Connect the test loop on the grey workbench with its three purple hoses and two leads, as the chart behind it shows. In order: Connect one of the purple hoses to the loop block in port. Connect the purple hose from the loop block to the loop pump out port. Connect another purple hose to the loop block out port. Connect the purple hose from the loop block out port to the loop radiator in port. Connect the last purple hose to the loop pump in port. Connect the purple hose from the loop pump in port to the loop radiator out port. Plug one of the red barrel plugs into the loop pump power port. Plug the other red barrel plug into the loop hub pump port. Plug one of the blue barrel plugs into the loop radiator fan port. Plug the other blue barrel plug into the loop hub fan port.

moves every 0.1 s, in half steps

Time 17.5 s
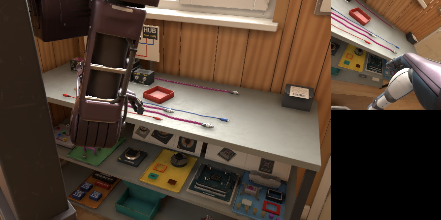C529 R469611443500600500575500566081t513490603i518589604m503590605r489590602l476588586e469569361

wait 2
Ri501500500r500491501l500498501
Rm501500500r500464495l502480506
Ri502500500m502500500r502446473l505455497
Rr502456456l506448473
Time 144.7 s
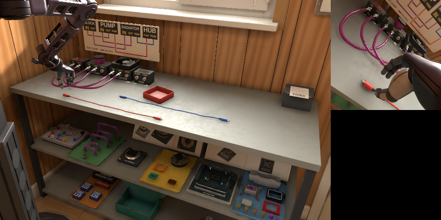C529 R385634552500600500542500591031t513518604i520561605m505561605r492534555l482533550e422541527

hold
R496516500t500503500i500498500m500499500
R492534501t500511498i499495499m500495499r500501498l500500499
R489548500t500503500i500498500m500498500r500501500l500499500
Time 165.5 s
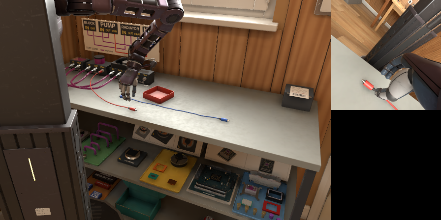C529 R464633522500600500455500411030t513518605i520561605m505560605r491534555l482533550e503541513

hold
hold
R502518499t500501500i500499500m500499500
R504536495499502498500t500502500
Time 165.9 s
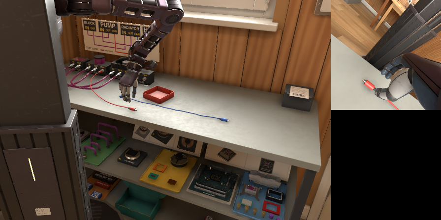C529 R465636522500600500454500411029t513519605i520560605m505560605r491534555l482533550e503542513

R506550495t500508499i500497500m500497499
R504554495t500506500i500495500m500495500
R501546497500500500500t500505500i500495500m500495500
R499534498t500503500i500495500m500496500
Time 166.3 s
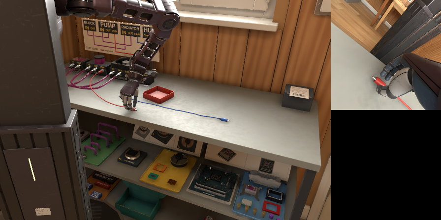C529 R466646521500600499454500411018t513525605i520555605m505555605r491534555l482533550e500547517

R500518500t500504500i500495500m500495500
Rt500504500i500495500m500495500
R499504498t500504500i500494500m500495500
Rt500506500i500494500m500495500
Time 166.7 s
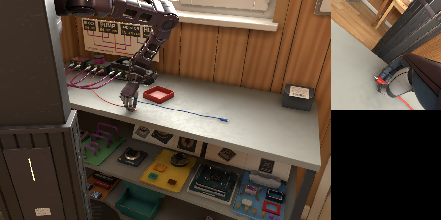C529 R466646521501600500453500411011t513526605i520550606m505550605r491534555l482533550e499548517

Rt500503500i500494500m500495500
Rt500508498i499496499m500497499
Rt501519493i498492496m500493496r500500498l501500498
Rt503530486i497487494m499489493
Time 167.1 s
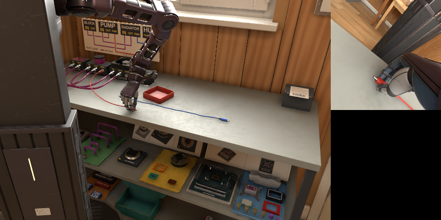C529 R466646521501600500453500411008t513527605i520548605m505548605r491534554l482533549e499548517

Rt504531485i497486494m499488493r500500497
R498504496498500501500t504531485i497485494m499487493l501500498
Rr500500498
Ri499485493r500500498l500500498
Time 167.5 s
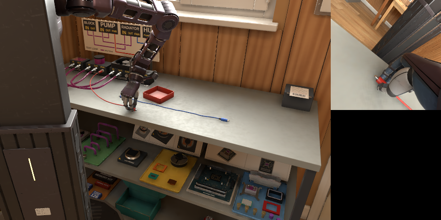C529 R466647521501600499453500411007t513528605i517548606m501546604r492534552l483533547e499548517

Rt504530485i499484493r500500498l500500498
hold
R499492498t502530485r500500498l500500498
R497474499
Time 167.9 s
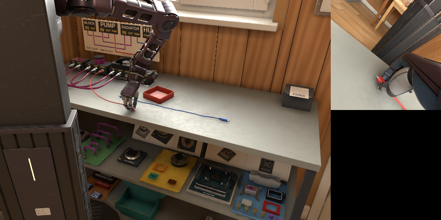C529 R466646521500600499454500411006t514529604i515549606m501546604r492534550l482533545e499548517

R497454506502494499500t501529486i502482492r500501498l500501498
R494442514505486497500
R491450525507476496500
R490474532509468495500t499528486i503480491r500501499l500501499
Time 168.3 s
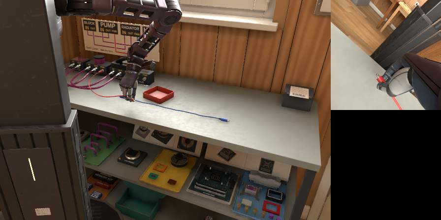C529 R465636524502600503462503408006t514530604i513550606m501545604r492534548l482534543e502543515

R489490540512462496500
R489496540512462496500
R489496540512462498500t498529486i498483493r500501499
R489498540512460498500
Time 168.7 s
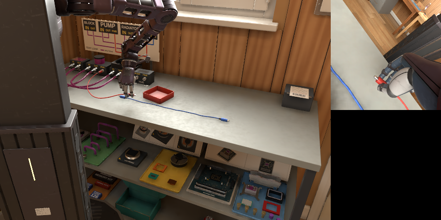C529 R463635532502599511487511401007t512528604i520547605m501547605r492535547l482535542e498543521

R489498540513460500500i497486494
R489498540513462500500
R489498540512462501500t502530486m504486493
R490498541512462501500
